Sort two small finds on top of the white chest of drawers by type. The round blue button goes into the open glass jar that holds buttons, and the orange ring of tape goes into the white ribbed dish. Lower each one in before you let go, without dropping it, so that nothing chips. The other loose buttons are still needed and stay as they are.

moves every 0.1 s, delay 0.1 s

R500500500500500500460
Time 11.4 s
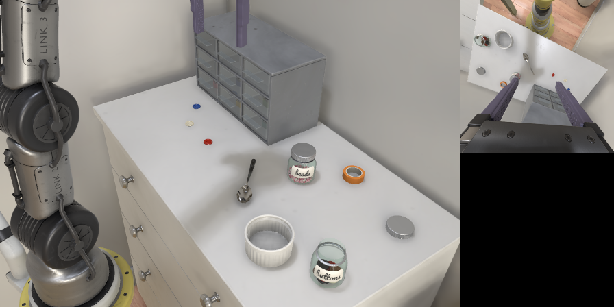C538 R497581431500600500422500562080e451529375

R499502505500501500460
R497506514501502499461
R494514524501503499500
R492522532501504499500
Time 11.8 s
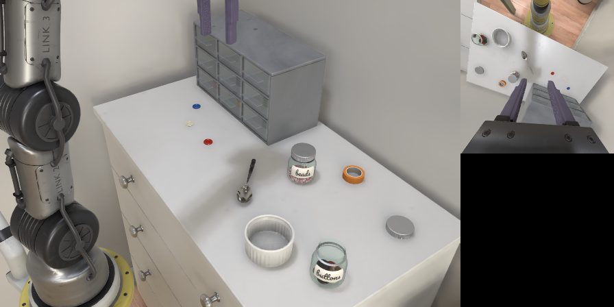C538 R496583435501600501423500564037e451529376

R492527536502505498500
R491530537502505498500
R491531537502505498500
R492532537502505498500
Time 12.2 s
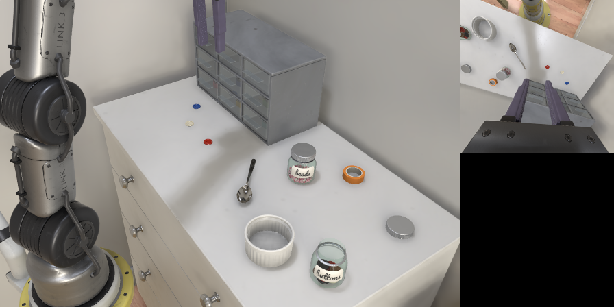C538 R492595451504600502428501569034e453532384

R492531537503505498500
R491532537502505498500
R491533536502505498500
R492533535502505498500
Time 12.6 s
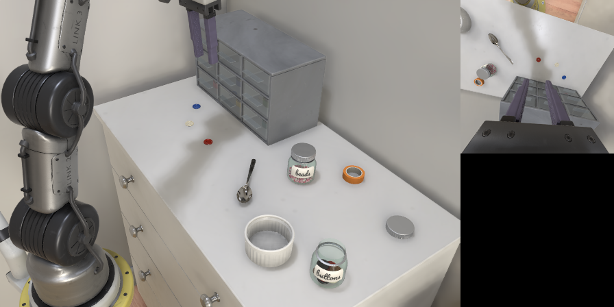C538 R488609467507600504433502574034e455536396

R492533535503505498500
R492534535503505498500
R492534534502505498500
R492535533502505498500
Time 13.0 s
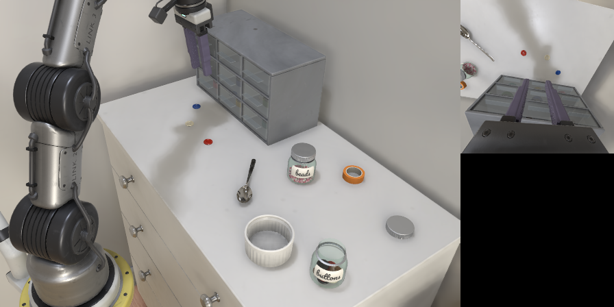C538 R484624482511599507439501579034e456543409

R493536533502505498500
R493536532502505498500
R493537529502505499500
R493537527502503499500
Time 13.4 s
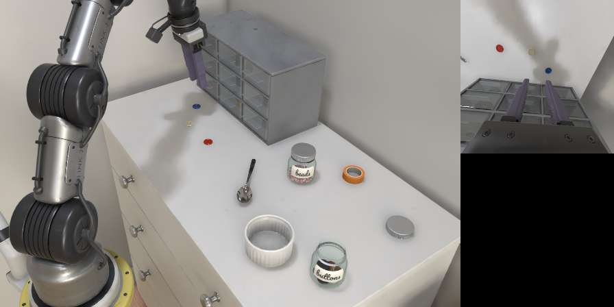C538 R481640496514599508446501584034e456554422

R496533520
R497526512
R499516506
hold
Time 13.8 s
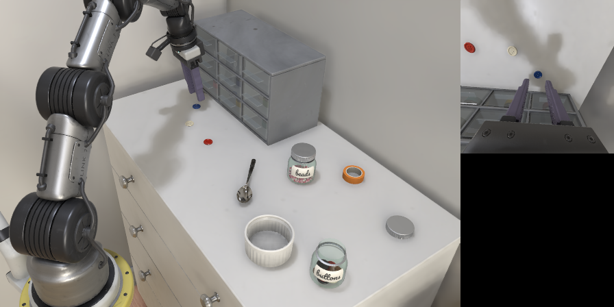C538 R479653503515599509447500585034e455563431

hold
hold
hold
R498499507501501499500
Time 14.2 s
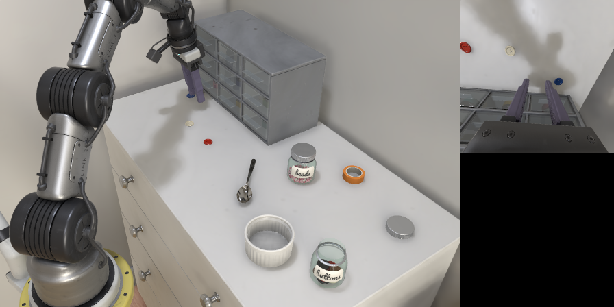C538 R479653504515598509447500585034e455564432

R495497515502501497500
R492497521503500495500
R491498525503499494500
R492501522503500495500
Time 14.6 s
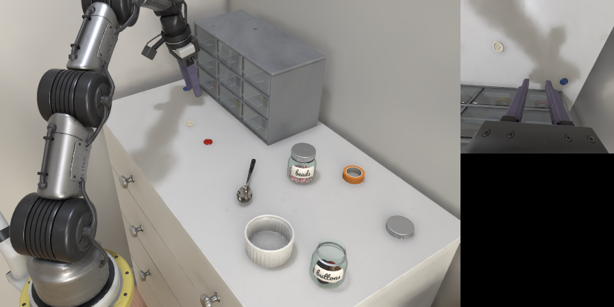C538 R477652511520597512448500585034e453567434

R494502516
R497501509501500499500
hold
hold
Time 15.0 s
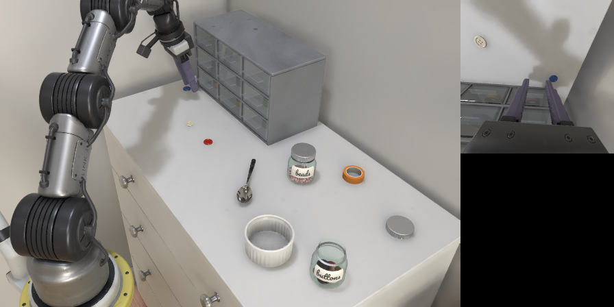C538 R475653517524596514448500585034e450571438

hold
R497499510501500498500
R494498519502500496500
R492500522503500496500
R493501520503500497500
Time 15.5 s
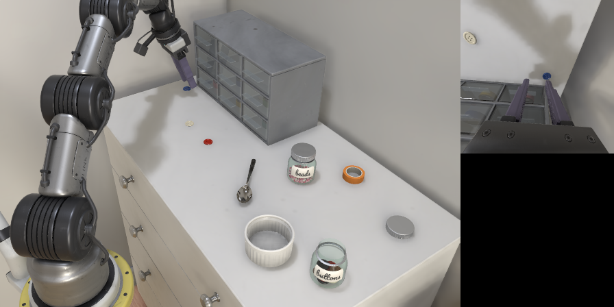C538 R473652522527595516448500585034e449574441

R496502513
hold
R500500500
hold
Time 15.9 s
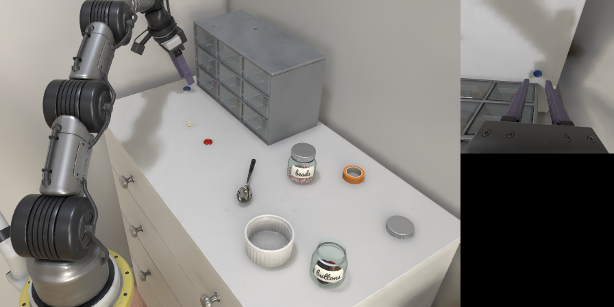C538 R471653526529594518448500585034e447579444

R500501500
R500507500
R500513500
R500516499
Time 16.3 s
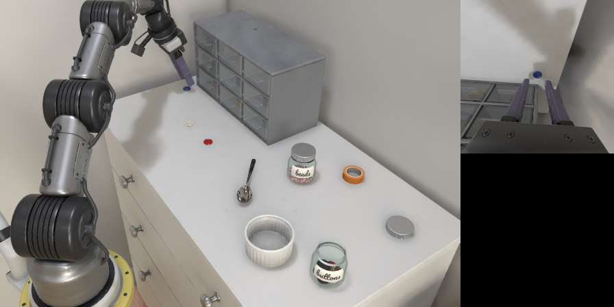C538 R471655526529594518448500585034e447579444

R500513500
R500508500
hold
hold
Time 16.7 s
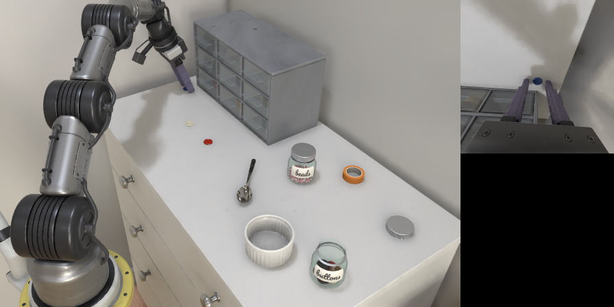C538 R471659526529594518448500585034e447581445

R500501500500500500483
hold
hold
hold
hold
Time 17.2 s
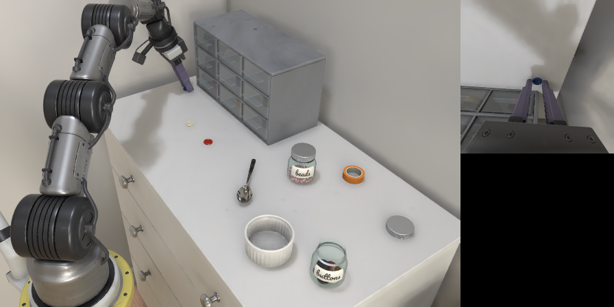C538 R471659526529594518448500585021e447581444

R500501500500500500495
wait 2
R501495492500501500500
R503489481500502500500
R508484470500503500500
R512484461500504500500
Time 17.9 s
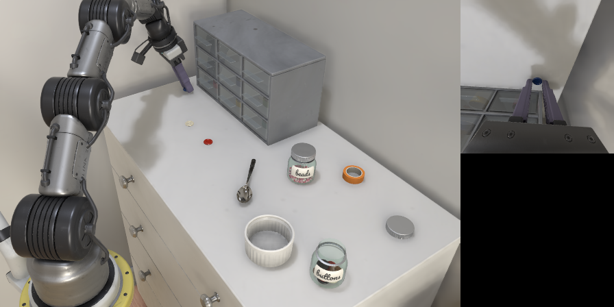C538 R472657522529594518449500586021e447576442

R515484456500504500500
R518485455499504500500
R520487455499505500500
R521487456500505500500
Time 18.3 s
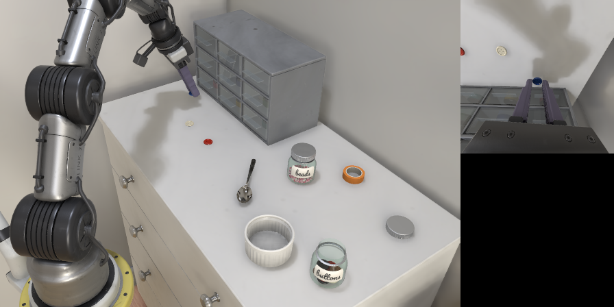C538 R478651504530594516454500589021e450560429

R523488456500505500500
R524488457499505500500
R525489457499505500500
R526489458500504500500
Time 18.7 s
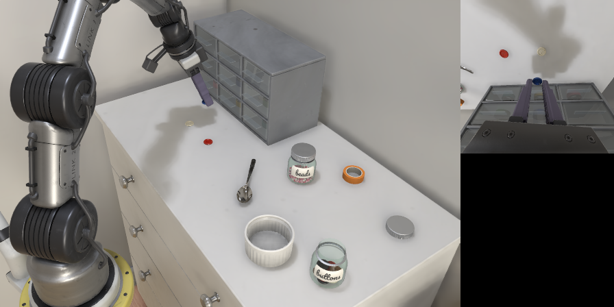C538 R488645485531594514460500592021e453549415

R527489459500504500500
R528490459499505500500
R529490459499505500500
R530491460499505499500
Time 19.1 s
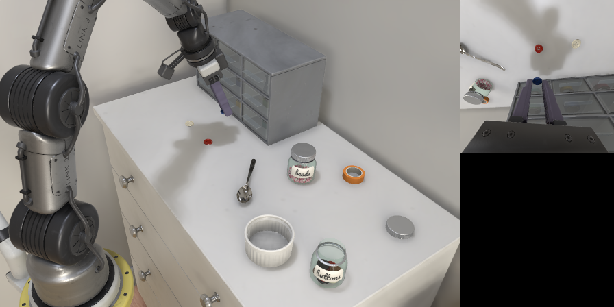C538 R500641467532594512467499594021e457542402

R531491461500504499500
R532492462500504500500
R533493463499505500500
R535494464499505500500
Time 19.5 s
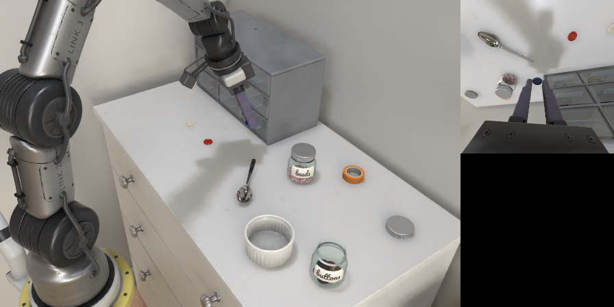C538 R514637450533594510473499596021e460539392

R536495465500504500500
R537497468500504499500
R536501474
R532504482
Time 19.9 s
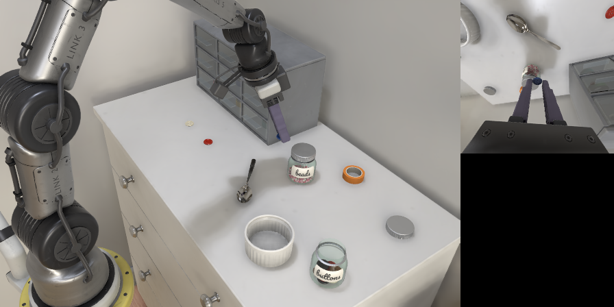C538 R529635434533594508479499598021e464538386

R522507491
R512508497
R505505499
R502502500
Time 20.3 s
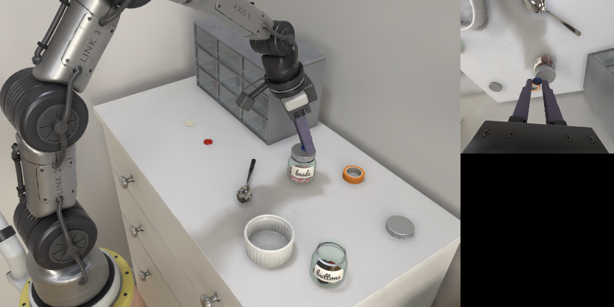C538 R539637429534594507480500598021e470540386

hold
hold
R499506500
R499511500
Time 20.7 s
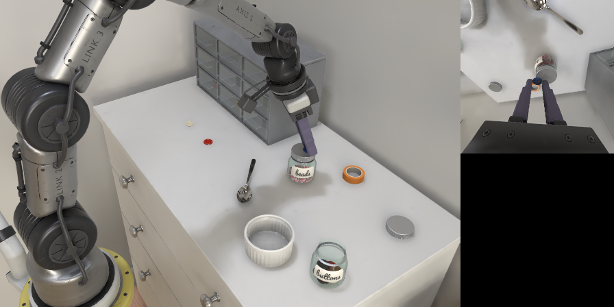C538 R540638429534594507480500598021e471540386

R499508500
R500503500
hold
R500500500
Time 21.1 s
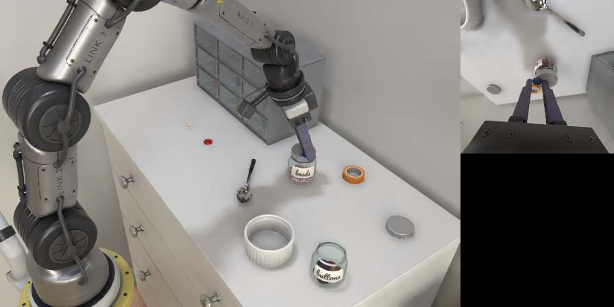C538 R540641429534594507480500598021e472541387

R500499500500500500510
R500499500500500500507
R500500500
hold
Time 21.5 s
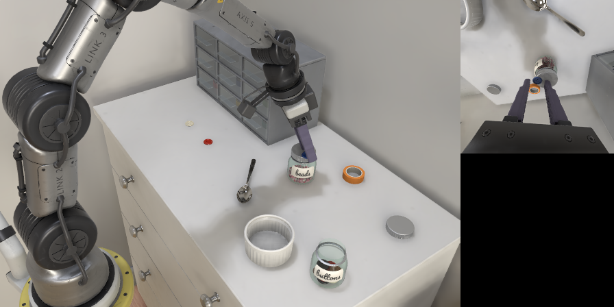C538 R540641429534594507480500598028e472541387

hold
hold
R500500500501500501500
R500500500504500503500
R500500500508500506500
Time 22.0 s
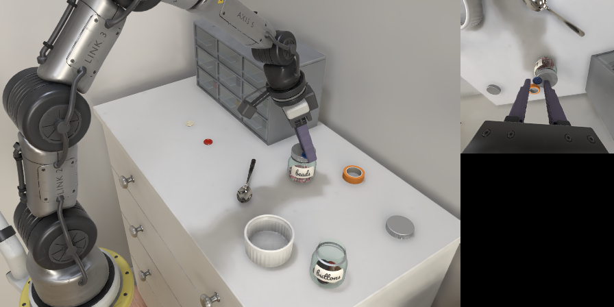C538 R540641429533594508480498598028e472541387

R500500499511499508500
R499500500513499510500
R499500500514499510500
R500500501514498510500
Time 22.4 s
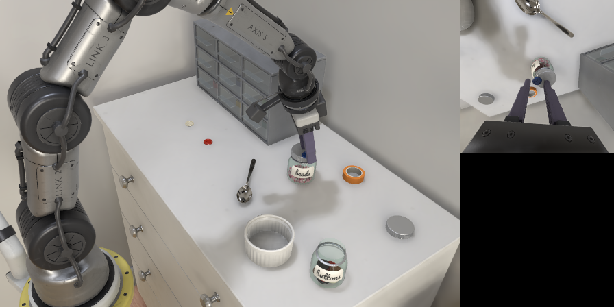C538 R539641429520595525480479596028e474541383

R500500501515498510500
R499501501515497510500
R499501501515497509500
R499500502515497509500
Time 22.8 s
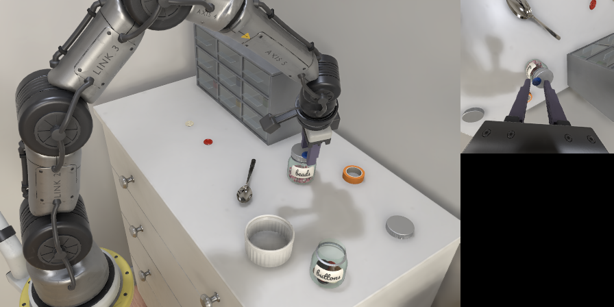C538 R539641429505589545482456588028e480543379

R499500502514496509500
R499501501514495509500
R499501501514496508500
R499500501512497506500
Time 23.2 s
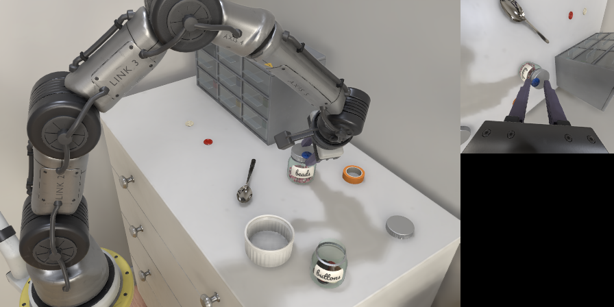C538 R539642430491577563484436575028e488548375

R499498501507498504500
R500495500
R500494500
R500495500
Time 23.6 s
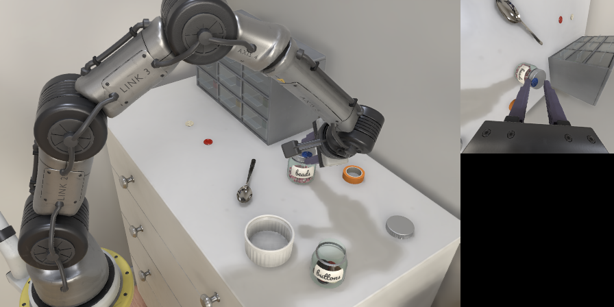C538 R539640430486570570486429569028e492551374

R500497500
hold
hold
hold
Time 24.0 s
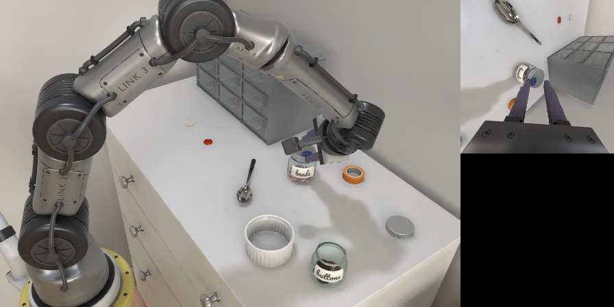C538 R539639430486571569486429569028e492550373

R500500500500500500472
hold
hold
hold
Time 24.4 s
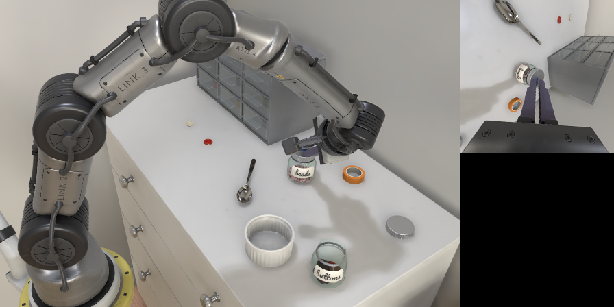C538 R539639430486571569486429569003e492550373

hold
hold
R500496499496500499500
R500491496492500498500
R501489483489500498500
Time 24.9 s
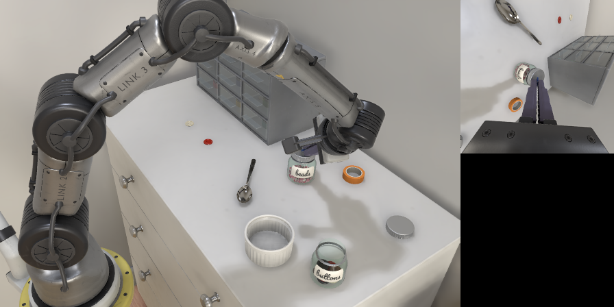C538 R539638430486572568486431571003e491549374

R501491468487500498500
R501494457485500497500
R502496452483500496500
R502498449482500497500
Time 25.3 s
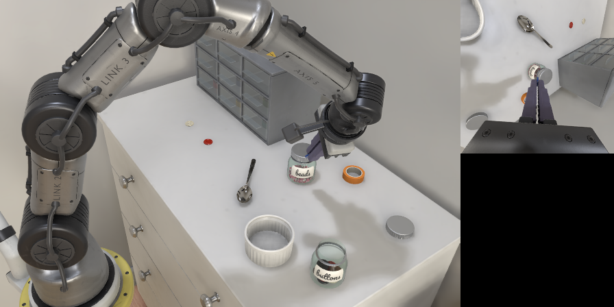C538 R539635418489584553483446582003e485544371

R502499449482500497500
R502499449482500497500
R502500449482499496500
R502502449482499496500
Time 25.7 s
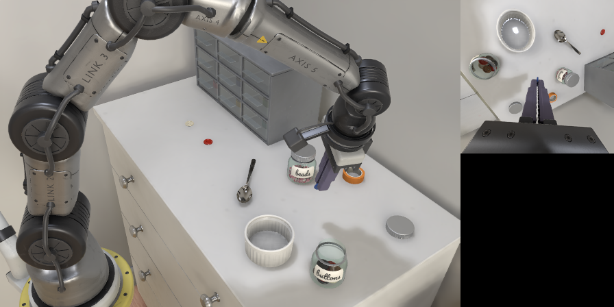C538 R540634396494595529481470593003e480540367

R502503451483500497500
R502505460485500498500
R501506471489500498500
R501505484494500498500
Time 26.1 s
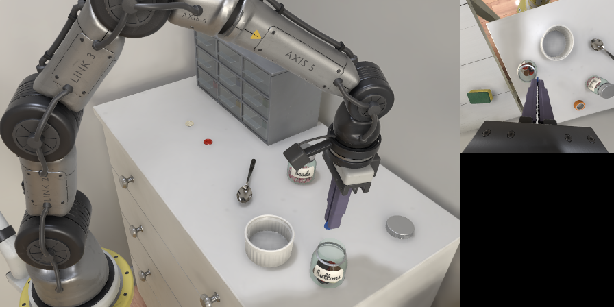C538 R541635375499600506480494598003e477539365

R500502495
hold
hold
R500507500
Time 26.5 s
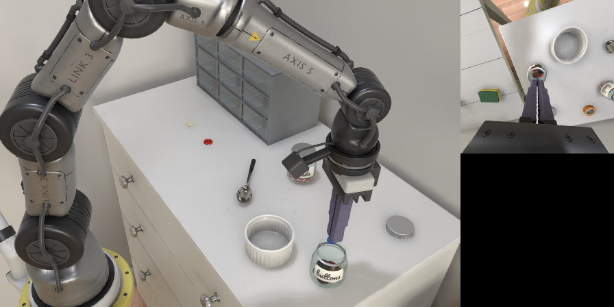C538 R541636371500600500479500598003e477539365

R500515500
R499519500
R500519500
R500519500
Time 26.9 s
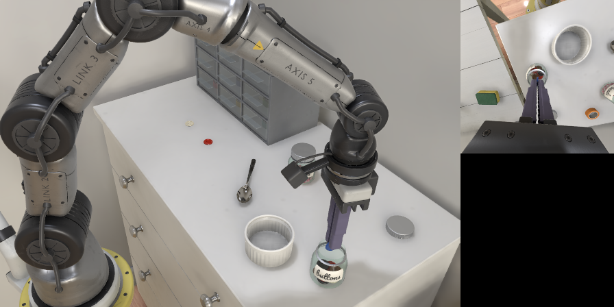C538 R541641371500600500480500598003e479540365

R500519500
R500518500
R500515500
R500509500
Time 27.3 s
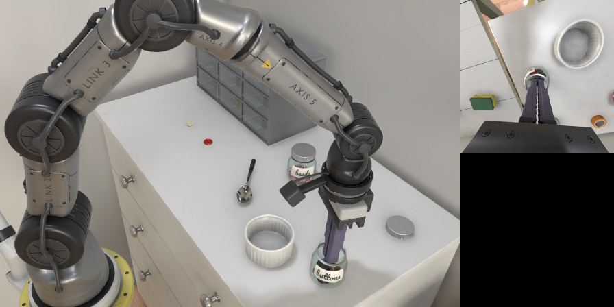C538 R541650371500600500480500598003e483543365

hold
hold
hold
R500500500500500500510
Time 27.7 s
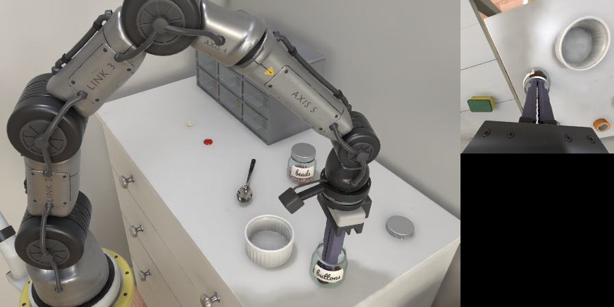C538 R541652371500600500479500598003e484544366

R500500500500500500506
hold
R500500500500500500497
hold
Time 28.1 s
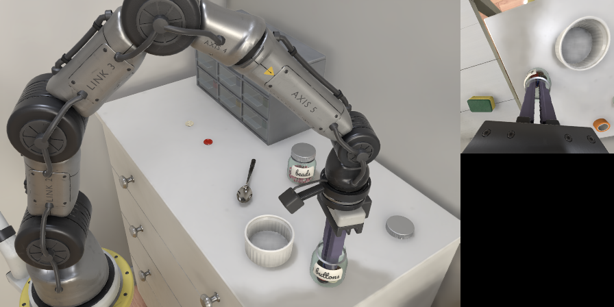C538 R541652371500600500479500598003e484544365

R500500500500500500505
hold
hold
hold
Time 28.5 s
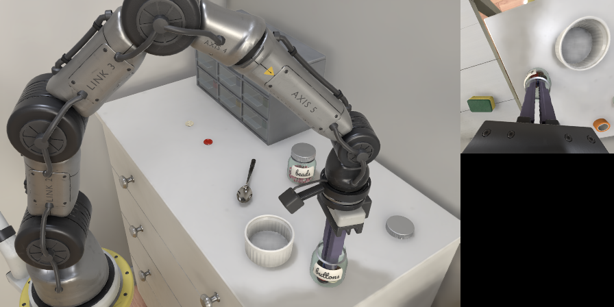C538 R541652371500600500479500598006e484544365

hold
R500490500
R500479500
R500471500
R501469502
R506475512
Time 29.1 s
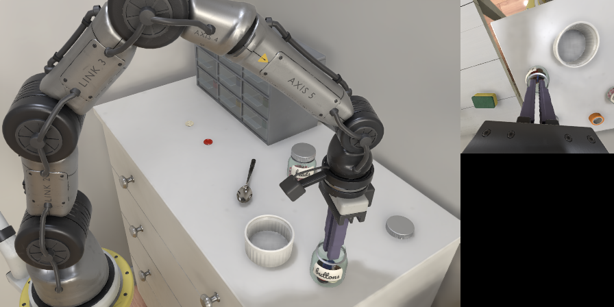C538 R541644371500600500479500598006e480541365

R512483525500499500500
R516493537500496499500
R520500545501493498500
R521505548501491498500
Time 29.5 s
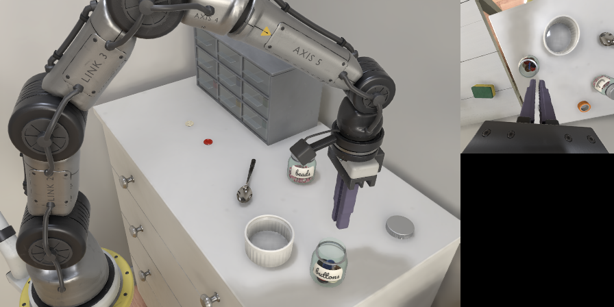C538 R546636381501600500477500597006e481541369

R522507548501491498500
R522509548501491497500
R521511548502491497500
R521512547502491497500
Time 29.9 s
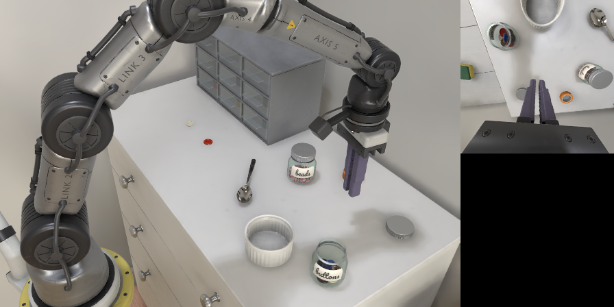C538 R555639402504600501464500593006e489547379

R521514546502491497500
R520517543501491497500
R518518539501492497500
R513518528501495498500
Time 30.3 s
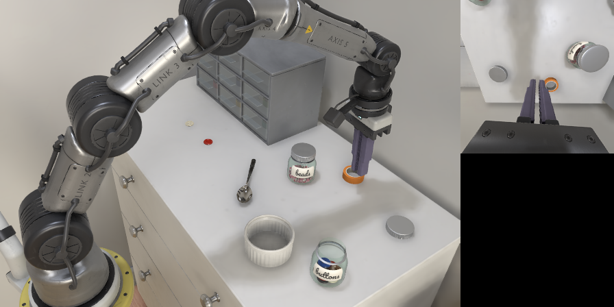C538 R564645422507600504452500588006e498557390

R508516517501498499500
R504509508
hold
hold
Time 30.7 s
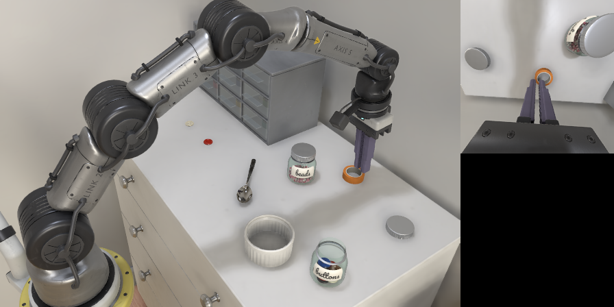C538 R568652431509599505448500585006e502563395

hold
hold
R499505498500500500514
R499510498
R500512498
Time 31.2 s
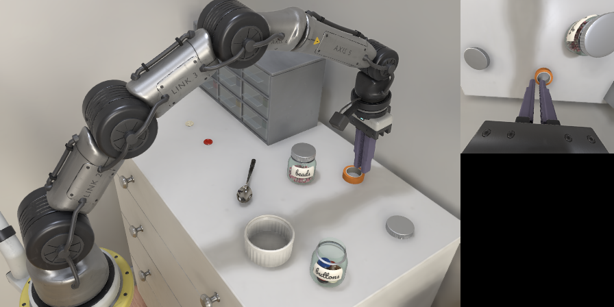C538 R568652430509599505448500585016e502563395

R500512499
R500512500
R500510500
R500506500
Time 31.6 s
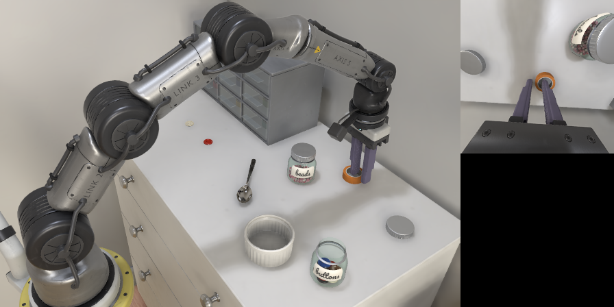C538 R568657430509599505448500585020e503565395

hold
hold
hold
R500500500500500500487
hold
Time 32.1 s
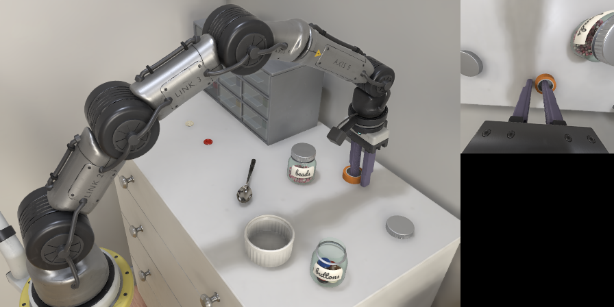C538 R568659430509599505448500585020e504566395

hold
hold
hold
R500500500500500500497
R498495498
